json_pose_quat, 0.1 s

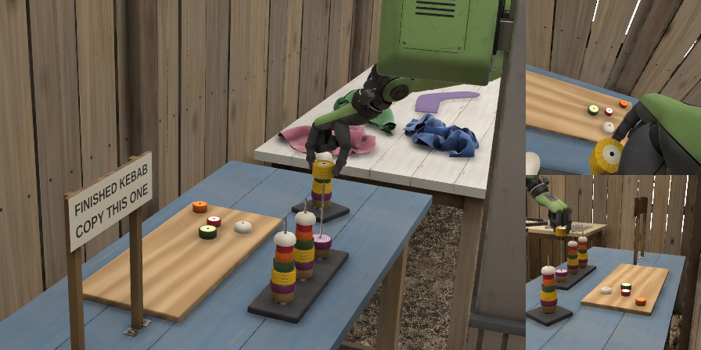R 269 -258 214, 7 19 -98, 94 -34 0, 25, tips 15 19 124, 16 73 126, 7 45 63, -10 43 56. Base. Camera -91 1356 802, 27 -90 -35, -95 -30 3
{"arm": {"position": [0.269, -0.258, 0.214], "rotation": [0.058, -0.814, -0.571, -0.086], "gripper": 0.025, "thumb": [0.015, 0.019, 0.124], "index": [0.016, 0.073, 0.126], "middle": [0.007, 0.045, 0.063], "ring": [-0.010, 0.043, 0.056]}, "base": [0.000, 0.000, 0.000]}

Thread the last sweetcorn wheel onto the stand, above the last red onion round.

{"arm": {"position": [0.269, -0.258, 0.213], "rotation": [0.059, -0.815, -0.571, -0.085], "gripper": 0.010, "thumb": [0.016, 0.028, 0.122], "index": [0.016, 0.065, 0.124], "ring": [-0.010, 0.044, 0.056]}}
